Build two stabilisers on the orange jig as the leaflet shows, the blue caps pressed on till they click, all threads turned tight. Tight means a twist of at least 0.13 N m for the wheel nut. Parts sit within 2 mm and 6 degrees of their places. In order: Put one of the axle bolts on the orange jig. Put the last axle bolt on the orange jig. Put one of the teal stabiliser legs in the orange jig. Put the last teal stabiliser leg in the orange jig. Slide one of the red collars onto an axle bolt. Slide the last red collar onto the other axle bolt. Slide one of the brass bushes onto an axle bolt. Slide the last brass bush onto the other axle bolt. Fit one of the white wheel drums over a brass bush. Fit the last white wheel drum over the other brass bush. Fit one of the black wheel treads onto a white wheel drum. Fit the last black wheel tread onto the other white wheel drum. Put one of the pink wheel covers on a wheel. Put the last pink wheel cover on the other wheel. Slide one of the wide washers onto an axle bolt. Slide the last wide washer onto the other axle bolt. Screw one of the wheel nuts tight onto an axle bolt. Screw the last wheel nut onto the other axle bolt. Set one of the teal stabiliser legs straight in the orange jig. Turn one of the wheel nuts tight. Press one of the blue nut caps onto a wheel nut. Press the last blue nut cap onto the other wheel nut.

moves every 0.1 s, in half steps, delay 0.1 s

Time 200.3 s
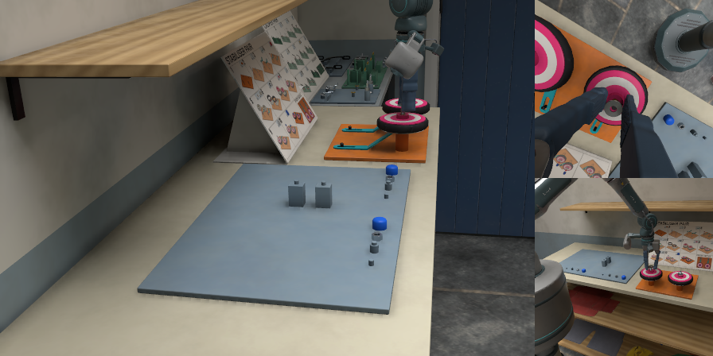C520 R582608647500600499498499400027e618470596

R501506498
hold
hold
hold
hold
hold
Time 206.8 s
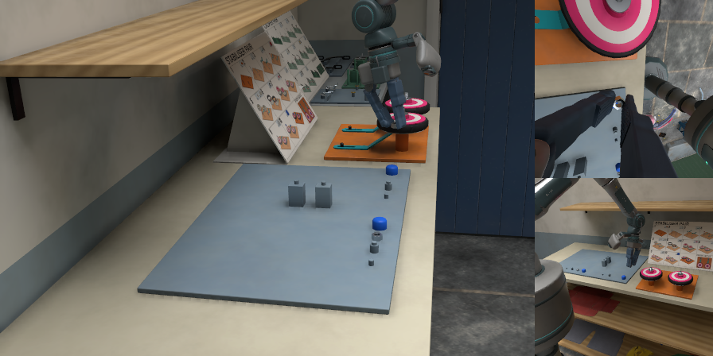C520 R573609621521596483581473448015e603474588

R533460604501480498500
R533464604503480499500
R534470605503478499500
R535472608501478498500
R534476610500480500500
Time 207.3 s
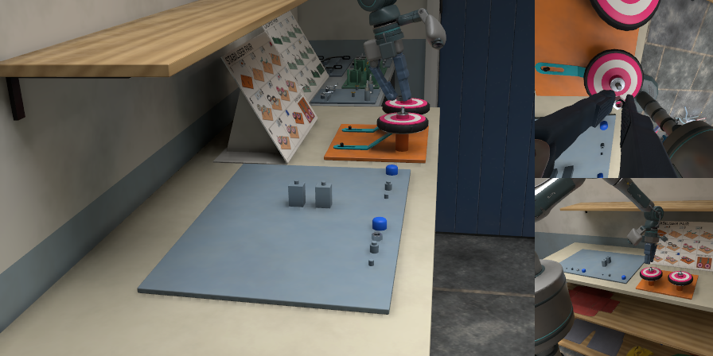C520 R581600648524596487589473464015e611477597

R534480610500480500500
R535488608503480499500
R535496608503478499500
R532510602503480499500
R527524587503482499500
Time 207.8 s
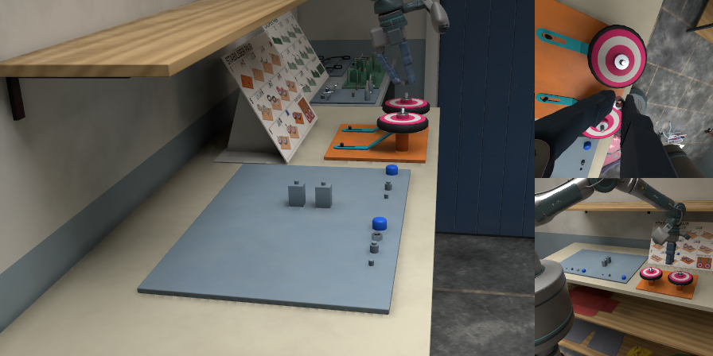C520 R588597676526596491594472481015e616490608

R520534558503488499500
R511536531
R505524508502498501500
hold
hold
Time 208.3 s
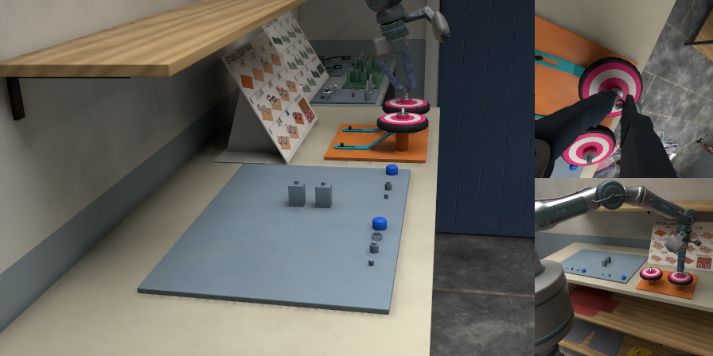C520 R591605687527596493595472488015e617506615

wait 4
R502496497
hold
hold
hold
R501500498
R501502498
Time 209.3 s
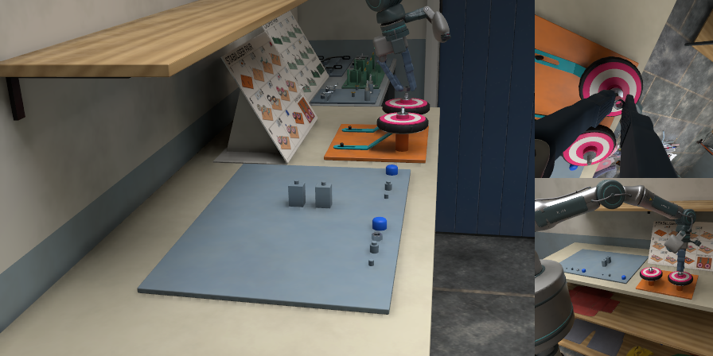C520 R591605687527596494595473488015e617505614

R502504497
R502504497
R502504497500500500500
hold
hold
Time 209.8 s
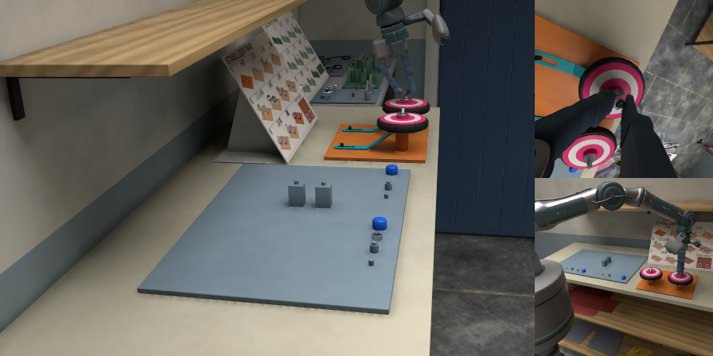C520 R591607687527596493595472488015e617507615

R504498498
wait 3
R502500497
R502506497502500504500
R501506498
R502502497501504503500
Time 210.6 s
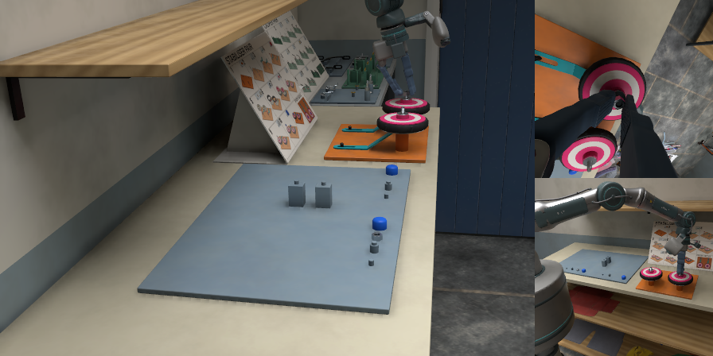C520 R591608687526596494596474488015e617507615

R500498496500528500500
R500498493500556500500
R499498490502586501500
R499498490502602501500
R498498492501588503500
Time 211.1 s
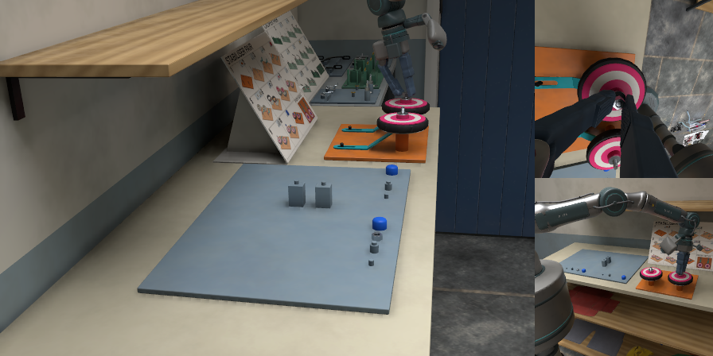C520 R590608686522596484581473448015e618512617

R500498493499560502500
R499498494502542501500
R499498494502540501500
R499498494502540501500
R500498496499544502500
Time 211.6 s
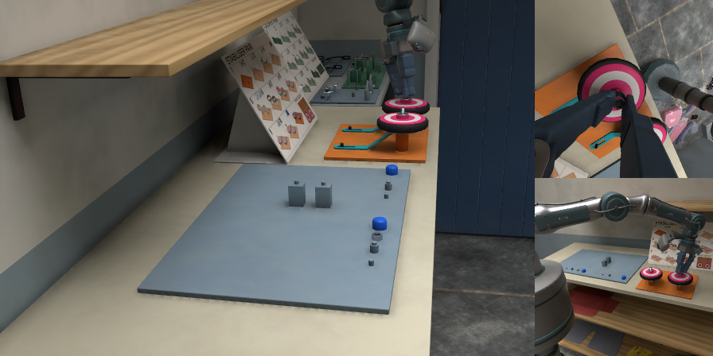C520 R589608685511596476546474415015e621516619

R496498495499570502500
R493498496502598501500
R492498497502614501500
R493498500502618501500
R493500503500620500500
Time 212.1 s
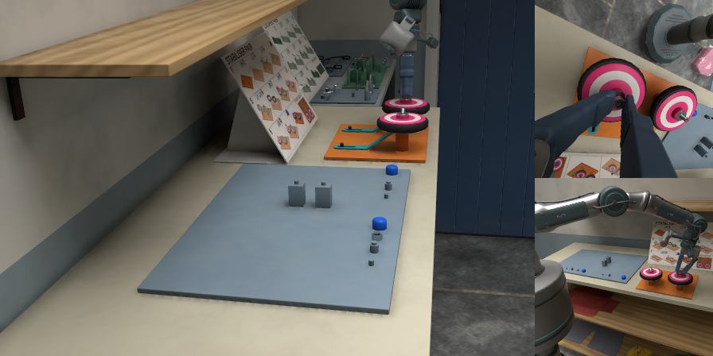C520 R587608685493597475477474406015e626511620

R493500503500620500500
R495500504500618500500
R498500506500618500500
R500498507500618500500
R502498508500620500500
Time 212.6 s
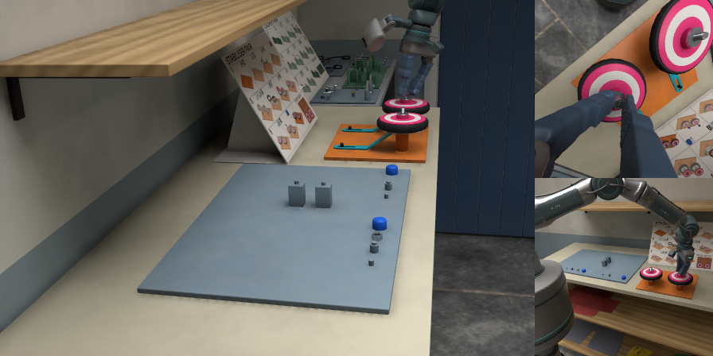C520 R586608687475597493407474472015e631495618

R502498508500618500500
R505498508500618500500
R506498506500610500500
R507498504500604500500
R507498504500598500500
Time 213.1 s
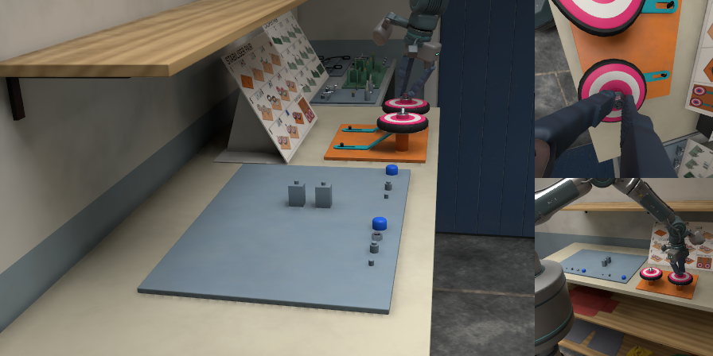C520 R586609689480597515422475557015e629485612

R508498503498596499500
R508498503498596499500
R509498501498598499500
R510498499501596498500
R508498498501576498500
